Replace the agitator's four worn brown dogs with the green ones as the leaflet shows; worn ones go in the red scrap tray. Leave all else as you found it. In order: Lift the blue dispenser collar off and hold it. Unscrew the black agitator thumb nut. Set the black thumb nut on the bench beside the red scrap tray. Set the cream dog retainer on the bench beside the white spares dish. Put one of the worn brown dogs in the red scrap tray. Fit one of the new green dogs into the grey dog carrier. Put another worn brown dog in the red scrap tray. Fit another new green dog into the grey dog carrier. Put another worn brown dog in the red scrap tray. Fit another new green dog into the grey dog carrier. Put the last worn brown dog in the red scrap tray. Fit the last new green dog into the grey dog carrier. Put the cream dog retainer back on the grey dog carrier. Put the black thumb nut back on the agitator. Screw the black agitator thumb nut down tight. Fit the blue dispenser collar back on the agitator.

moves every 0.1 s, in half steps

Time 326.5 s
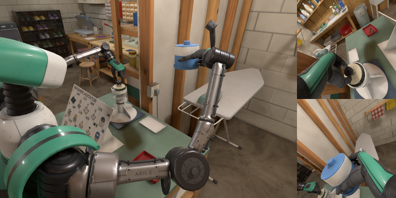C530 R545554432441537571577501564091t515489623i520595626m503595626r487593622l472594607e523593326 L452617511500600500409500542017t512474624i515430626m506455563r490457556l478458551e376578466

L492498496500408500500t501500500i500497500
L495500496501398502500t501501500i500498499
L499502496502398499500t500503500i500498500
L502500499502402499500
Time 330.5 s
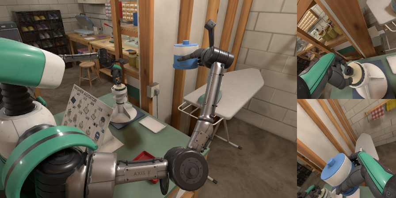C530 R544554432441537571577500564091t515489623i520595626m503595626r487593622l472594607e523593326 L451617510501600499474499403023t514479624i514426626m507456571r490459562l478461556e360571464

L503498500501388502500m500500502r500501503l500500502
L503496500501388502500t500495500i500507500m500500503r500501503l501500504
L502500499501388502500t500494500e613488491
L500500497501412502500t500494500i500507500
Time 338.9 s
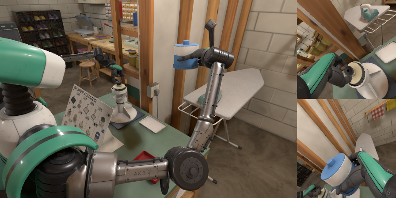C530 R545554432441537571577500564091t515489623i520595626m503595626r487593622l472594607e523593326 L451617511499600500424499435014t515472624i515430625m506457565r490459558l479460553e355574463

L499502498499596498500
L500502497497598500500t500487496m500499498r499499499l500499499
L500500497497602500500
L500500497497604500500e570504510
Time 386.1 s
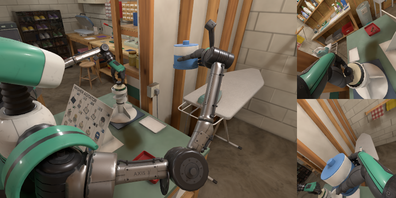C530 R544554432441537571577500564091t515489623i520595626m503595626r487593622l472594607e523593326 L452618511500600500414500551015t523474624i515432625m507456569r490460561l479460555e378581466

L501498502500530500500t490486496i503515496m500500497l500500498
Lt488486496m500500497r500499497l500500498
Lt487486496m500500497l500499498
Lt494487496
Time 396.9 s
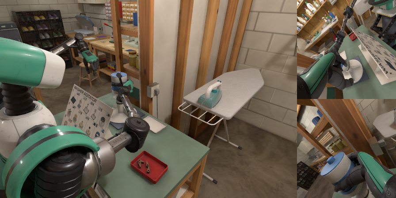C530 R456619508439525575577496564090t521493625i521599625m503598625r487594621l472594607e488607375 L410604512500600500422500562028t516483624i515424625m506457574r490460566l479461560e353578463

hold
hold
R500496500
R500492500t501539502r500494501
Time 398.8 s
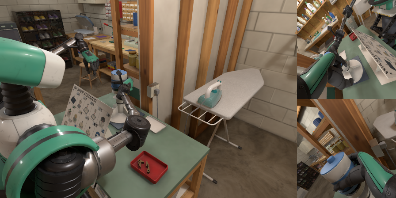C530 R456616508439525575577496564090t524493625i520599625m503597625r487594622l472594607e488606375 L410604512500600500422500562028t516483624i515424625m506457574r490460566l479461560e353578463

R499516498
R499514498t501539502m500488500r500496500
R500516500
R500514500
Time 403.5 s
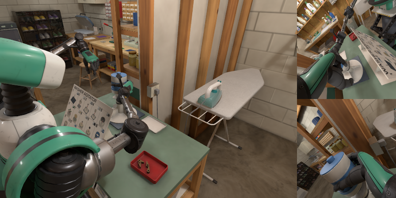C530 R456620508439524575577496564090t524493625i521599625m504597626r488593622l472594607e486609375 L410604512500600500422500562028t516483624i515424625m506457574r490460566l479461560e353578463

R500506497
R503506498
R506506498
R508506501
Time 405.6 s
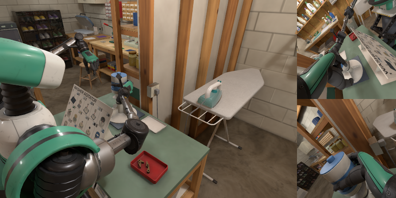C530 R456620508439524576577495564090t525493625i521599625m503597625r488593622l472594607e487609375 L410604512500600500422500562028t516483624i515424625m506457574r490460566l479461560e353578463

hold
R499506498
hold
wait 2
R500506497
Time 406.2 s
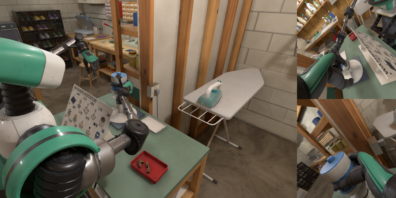C530 R456620508439524576577495564090t524493625i521599625m503597625r488594622l472594607e487610374 L410604512500600500422500562028t516483624i515424625m506457574r490460566l479461560e353578463

hold
R500506497
R502506496
R502506496
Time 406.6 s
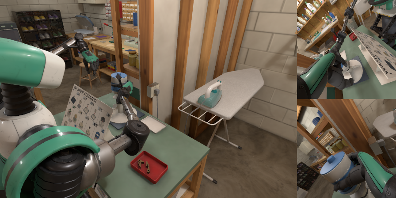C530 R456620507439524576577495564090t524493625i521599625m503597625r488594622l472594607e487610374 L410604512500600500422500562028t516483624i515424625m506457574r490460566l479461560e353578463

hold
Rt499539502m500488500r499495501
hold
hold
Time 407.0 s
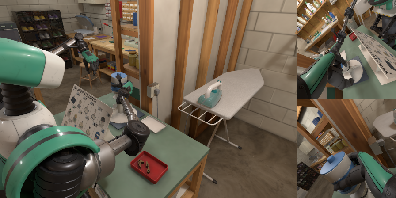C530 R456620507439524576577495564090t524493625i521599625m504598625r488594622l472594607e487611374 L410604512500600500422500562028t516483624i515424625m506457574r490460566l479461560e353578463

R500504500
hold
R497506500
R497506500
hold
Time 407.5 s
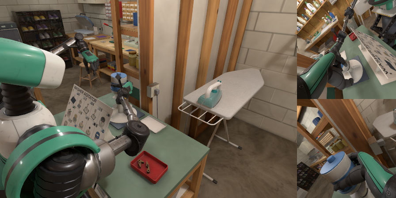C530 R456620507439524576577495564090t524494625i521600625m503598625r488594622l472594607e487611374 L410604512500600500422500562028t516483624i515424625m506457574r490460566l479461560e353578463

R498506501
hold
Rt500538501i499478502r499496500
hold
hold
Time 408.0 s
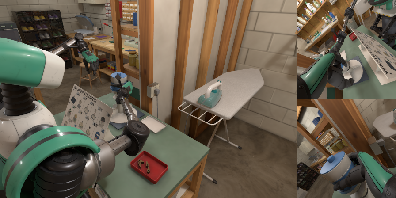C530 R456620507439524576577495564090t525494625i521600625m503598625r488594622l472594607e487611374 L410604512500600500422500562028t516483624i515424625m506457574r490460566l479461560e353578463

Rt499519503i500489502m500494500r500498500
Rt499500500i501500500m500499500r500500501
Rt499499500i500501500m500501500r500501500l500501500
Rt500499500i500501500m500502500r500502500l500502499
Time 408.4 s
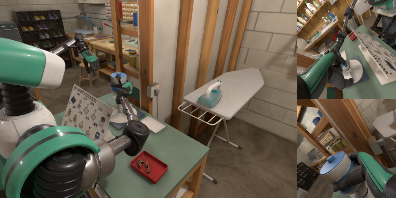C530 R456621507439524576577495564094t524491624i522601625m504599625r489595622l472594607e487611374 L410604512500600500422500562028t516483624i515424625m506457574r490460566l479461560e353578463

Rt500499500i499502500m500502500r499502500l500503499
Rt500499499m500503500r499503500l500503499
Rt497491496i500508497m500510498r499511499l500509495
Rt495484491i500511494m500513495r499514497l500510494
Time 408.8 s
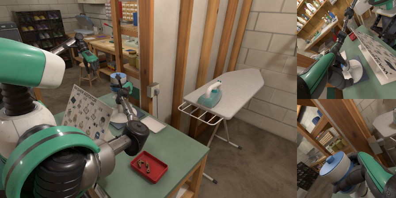C530 R455621507439524576577496564096t523488623i521604624m504603625r488601622l472598606e487611374 L410604512500600500422500562028t516483624i515424625m506457574r490460566l479461560e353578463

Rt491483490i500510495m500511496r499518494l500513492
Rt494494496i500505497r499510496l500510493
Rt497502501r500504498
Rt499505504r500499500l500502498
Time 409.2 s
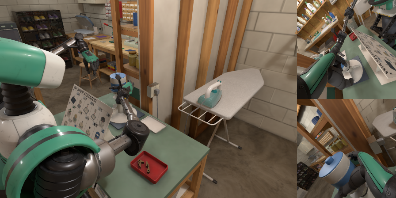C530 R455621507439524575577496564096t516476617i521614619m504614621r487616617l472611597e487610374 L410604512500600500422500562028t516483624i515424625m506457574r490460566l479461560e353578463

hold
Rt499501500
R500498500496500498500
R500494503489500496500
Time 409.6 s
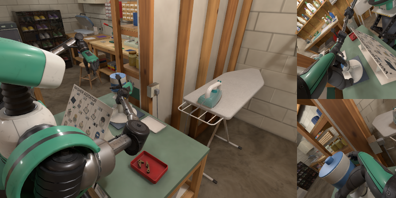C530 R455621507439525575577496564096t515480619i521614619m504614621r488615617l472612597e487609374 L410604512500600500422500562028t516483624i515424625m506457574r490460566l479461560e353578463

R499492506485500494500e508440517
R498494507481500492500e502434519
R501494504485500494500
hold
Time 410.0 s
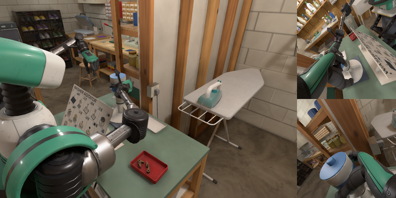C530 R455620508441536572577500564096t515480619i521614619m504614621r488615617l472612597e488598377 L410604512500600500422500562028t516483624i515424625m506457574r490460566l479461560e353578463

hold
R500500500499500498500
R500500500
hold
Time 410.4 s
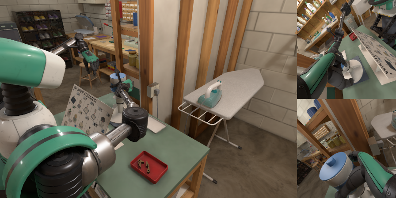C530 R455620509441538571577500564096t515480619i521614619m504614621r488615617l472612597e488597377 L410604512500600500422500562028t516483624i515424625m506457574r490460566l479461560e353578463

hold
R499498498
Rt500504502i500498501m500497502r500497502l500496503
R499498498t500506503i500496502m500495503r500495503l500494505
Rt500506503m500495503r500494503
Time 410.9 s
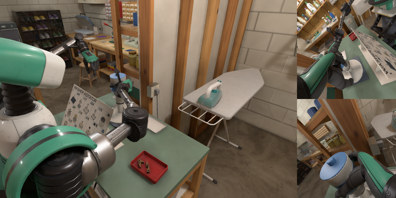C530 R455620508441538571577500564096t515483621i521611621m504611623r488612619l472608600e488597377 L410604512500600500422500562028t516483624i515424625m506457574r490460566l479461560e353578463

Rt500505502i500497502m500494502r500494503l500495503
R500500500t500504502i500498502m500494502r500495502l500495503
Ri500497502r500495501
Ri500495502m500496500r500495500l500499501
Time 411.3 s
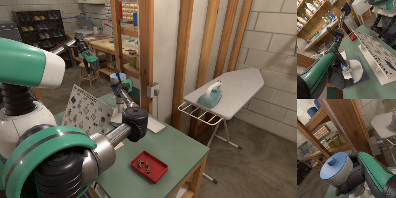C530 R455620508441538571577500564096t515487623i521608623m504604625r488605622l472602603e488597377 L410604512500600500422500562028t516483624i515424625m506457574r490460566l479461560e353578463

Rt500499500i500495502m500495500r500495500
R500500500m500495500r500495500l500499500
Rm500494500r500495500l500497501
Ri500498501m500495500r500495500l500499500
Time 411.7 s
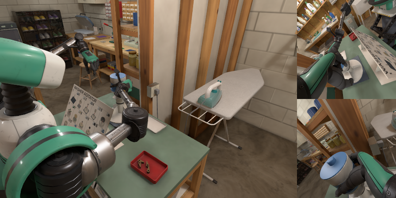C530 R455620508441538571577500564096t515485622i521604625m504598625r488599621l472600604e488597377 L410604512500600500422500562028t516483624i515424625m506457574r490460566l479461560e353578463

Ri500494501m500495500r500495500l500502499
Ri500493500m501500500r500500501
Ri500495500m500501500r500501500
Ri500496499
Rt500510503i500496501m500497500r500499500l500498502
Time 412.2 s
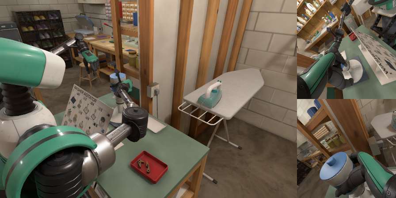C530 R455620508441538571577500564096t515485622i521597625m504598625r488599621l472603603e488598377 L410604512500600500422500562028t516483624i515424625m506457574r490460566l479461560e353578463

Rt501527505i500487502m500492500r500496501l500493504
Rt501544504i499479502m500487500r500494501l500490505
Rt501546502i499474501m500486499r500493501
Rt501547502i499471500m500482499
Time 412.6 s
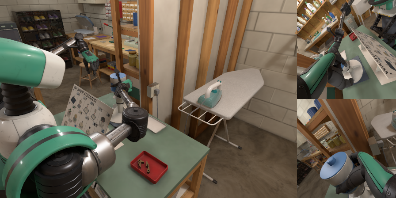C530 R455620508441538571577500564091t515491624i521597625m504597625r488598622l472594607e488598377 L410604512500600500422500562028t516483624i515424625m506457574r490460566l479461560e353578463

Rl500496501
hold
hold
hold
hold
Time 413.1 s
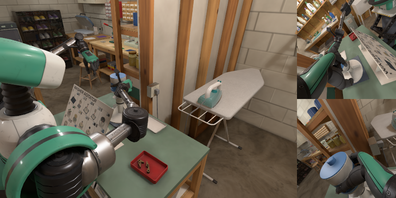C530 R455620508441538571577500564091t515491624i521597625m503596625r488598622l472590608e488598377 L410604512500600500422500562028t516483624i515424625m506457574r490460566l479461560e353578463

R498500501
Rt500546502m501483499
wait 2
R498508501
R498516501t499545502
R498522501
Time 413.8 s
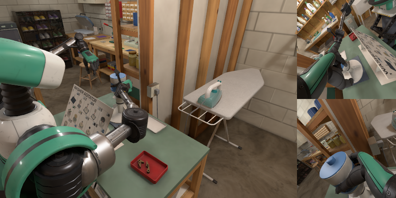C530 R455621508441537572577499564091t517490624i522597626m505596625r488598622l472590608e488598377 L410604512500600500422500562028t516483624i515424625m506457574r490460566l479461560e353578463

R498526501
R498530504
R498534504t499548501i498473500m499484499r499495500
hold
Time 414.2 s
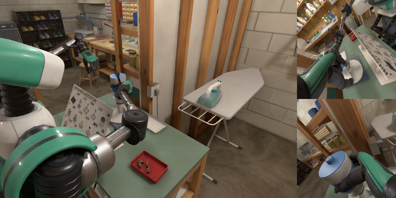C530 R455622508441537572577498564091t521491624i524597625m507597625r488598622l472590608e488600377 L410603512500600500422500562028t516483624i515424625m506457574r490460566l479461560e353578463

R498530507
Rr499493501
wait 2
R498520507
R498512507
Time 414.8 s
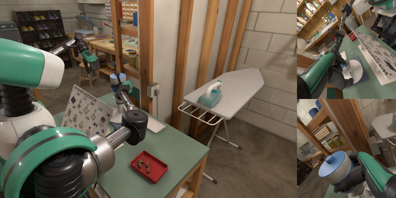C530 R455622508441537572577497564091t521491624i524597625m506597625r488597621l472590608e487600377 L410603512500600500422500562028t516483624i515424625m506457574r490460566l479461560e353578463

R496504505
R496498505e500484503
R496494505
R497492502t501548501
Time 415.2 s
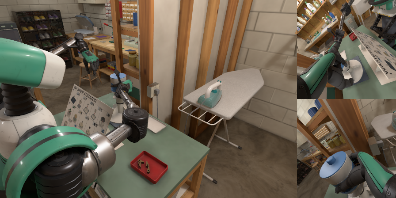C530 R455621508441538571577499564091t517491624i521597625m504597625r486598622l472590608e488598377 L410604512500600500422500562028t516483624i515424625m506457574r490460566l479461560e353578463

R497492502
hold
hold
Rt504548501
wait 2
R498498501
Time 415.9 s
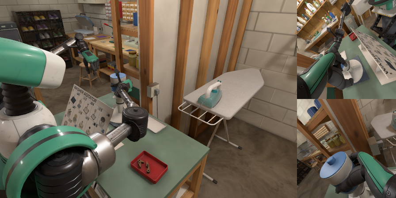C530 R455620508441538571577499564091t517491624i521597625m504597625r486598622l472590608e488597377 L410604512500600500422500562028t516483624i515424625m506457574r490460566l479461560e353578463

R498502501t504536503i500480501m500488500r501495501l501499501
Rt501512503i500493501m500496500r500498500l500500501
Rt499500500i500501500m500501500r500501500
Rt499499499m500501500r500501500l500501499
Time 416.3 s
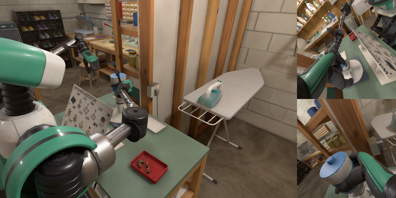C530 R455621508441538571577499564093t518490624i521598625m504597625r486598622l472590609e488598377 L410604512500600500422500562028t516483624i515424625m506457574r490460566l479461560e353578463

Rt499499499i500502500m500502500r500502500
Rt499498498i499502500m500502500r500503500l500503499
Rt500494496i499505499m500507500r500507500l500506498
Rt499488492i500514494m500516495r501515495l499516492
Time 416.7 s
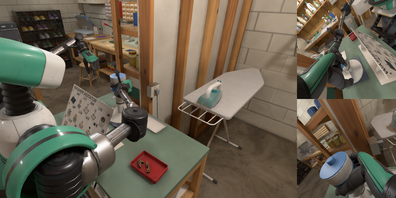C530 R455621509441538571577500564096t516486621i521601625m504601625r485602622l473591609e488598377 L410604512500600500422500562028t516483624i515424625m506457574r490460566l479461560e353578463

Rt500484491i500516492m500517493r502513495l500520489
Rt498489494r502511494l500519488
Rt499496498r501507496l500512492
Rt499503502m500502499
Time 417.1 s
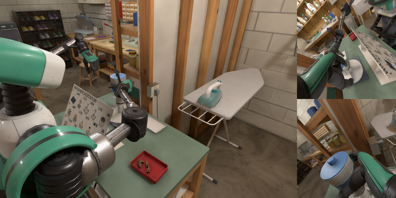C530 R455621509441538571577500564096t515471613i521617617m504618618r487617615l473612597e488598377 L410604512500600500422500562028t516483624i515424625m506457574r490460566l479461560e353578463

Rr500502499l499504497
Rt500503502
R500498497
R509494488
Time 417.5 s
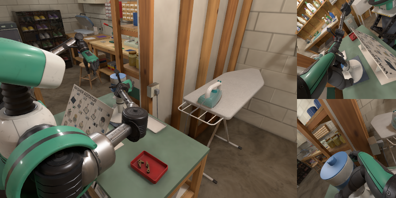C530 R455620508441538571577500564096t515476616i521617617m504618618r487619614l472615594e488598377 L410604512500600500422500562028t516483624i515424625m506457574r490460566l479461560e353578463

R516488478
R524484472
R524484469
R525480466e540486470
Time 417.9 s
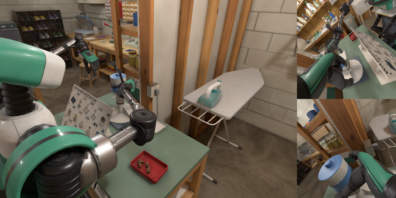C530 R460617502441538572577500564096t515476616i521617617m504618618r487619614l472615594e495597373 L410604512500600500422500562028t516483624i515424625m506457574r490460566l479461560e353578463

R527476465e540480470
R528474467e538482467
R526476468e533482471
R520478473
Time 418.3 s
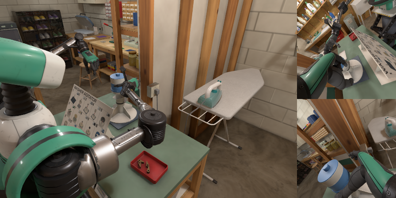C530 R466612495441537572577500564096t515476616i521617617m504618618r487619614l472615594e503593366 L410604512500600500422500562028t516483624i515424625m506457574r490460566l479461560e353578463

R513484480
R507492490
hold
hold
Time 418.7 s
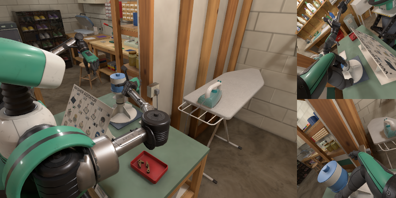C530 R467610493441537572577500564096t515476616i521617617m504618618r487619614l472615594e506592364 L410604512500600500422500562028t516483624i515424625m506457574r490460566l479461560e353578463

hold
hold
R500498500
hold
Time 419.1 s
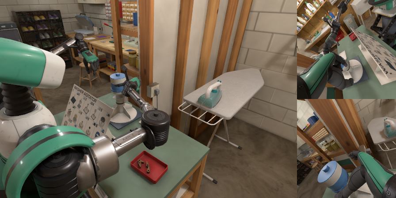C530 R467610493441537571577500564096t515476616i521617617m504618618r487619614l472615594e506592364 L410604512500600500422500562028t516483624i515424625m506457574r490460566l479461560e353578463

hold
hold
hold
hold
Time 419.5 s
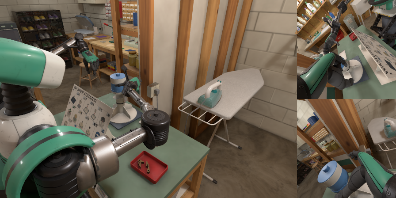C530 R467610493441537571577500564096t515476616i521617617m504618618r487619614l472615594e506592364 L410604512500600500422500562028t516483624i515424625m506457574r490460566l479461560e353578463

done
